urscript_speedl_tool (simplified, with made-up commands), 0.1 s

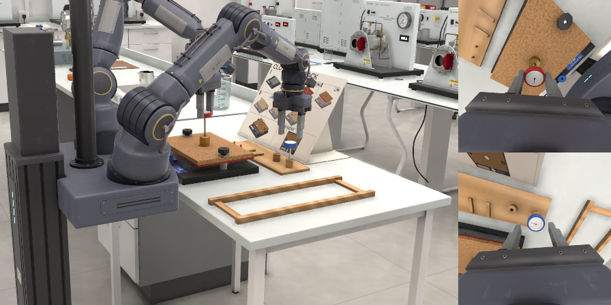R 198 473 1828, 0 100 1, 76 1 -65, 56. L -64 427 1864, 0 100 0, -50 0 -86, 41. Base. Camera 593, 1 28 96, 100 -2 0

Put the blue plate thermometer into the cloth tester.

right: speedl(in_tool([-0.002, 0.018, 0.087, -0.12, -0.04, 0.00]), a=5)
right: rq_move(126)
left: speedl(in_tool([0.000, 0.000, 0.000, 0.00, 0.00, 0.00]), a=5)
left: rq_move(179)
set_base([0.000, 0.000, 0.00])
